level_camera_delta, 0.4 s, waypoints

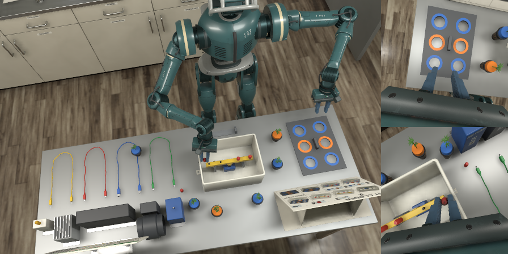R -53 1441 533, -6 93 -37, -99 -2 11, 16. L 526 1434 768, 2 94 -34, -100 -1 -7, 32. Base. Camera 1617, -7 90 44, 100 8 0

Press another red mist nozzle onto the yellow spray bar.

R519525501500499499484 L500500500 B500500500
